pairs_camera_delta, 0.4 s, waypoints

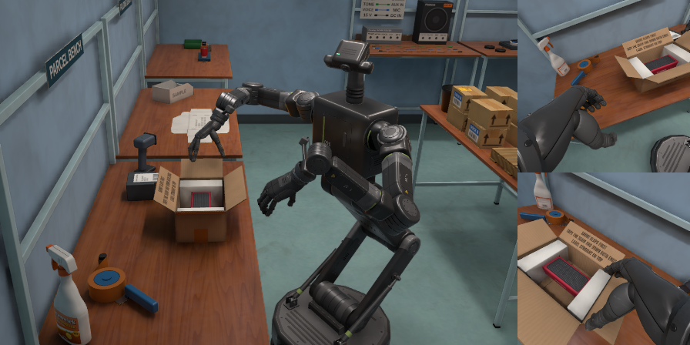R -194 -61 2002, 11 99 12, -95 14 -29, 96, tips 15 -12 123, 21 104 125, 4 106 126, -13 107 121, -29 105 102. L 59 96 1576, 0 69 73, 99 -11 10, 59, tips 15 -11 124, 21 -84 126, 4 -86 125, -12 -86 122, -27 -86 110. Base. Camera 1012, 3 -90 -42

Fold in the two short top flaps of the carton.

R: position x=+13 y=-54 z=+90 rotation rx=-14.0 ry=-5.3 rz=-8.5 thumb thumb_x=+0 thumb_y=+0 thumb_z=+0 index index_x=+0 index_y=+2 index_z=-1 middle middle_x=+0 middle_y=+0 middle_z=+0 ring ring_x=+0 ring_y=+0 ring_z=+0 little little_x=+0 little_y=+0 little_z=+0 | L: position x=-95 y=+27 z=+50 rotation rx=+10.9 ry=+10.8 rz=+7.5 grip=+2 thumb thumb_x=+0 thumb_y=+2 thumb_z=+0 index index_x=+0 index_y=-1 index_z=+0 middle middle_x=+0 middle_y=+1 middle_z=+0 ring ring_x=+0 ring_y=+0 ring_z=+0 little little_x=-1 little_y=-1 little_z=-1 | base forward=+0 left=+0 turn_left=+0.0
